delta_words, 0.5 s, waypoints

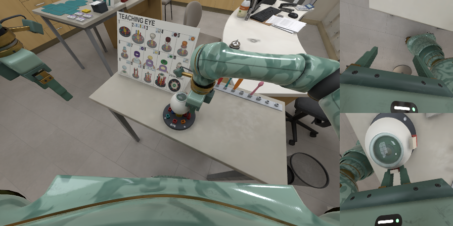R 94 378 251, -1 100 1, 45 0 90, 17. L -348 257 237, 0 100 -1, 89 -1 -45, 96. Base. Camera 478, 0 86 52, 100 0 0

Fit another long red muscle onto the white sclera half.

R up 1 open 15 L right 0 B500500500
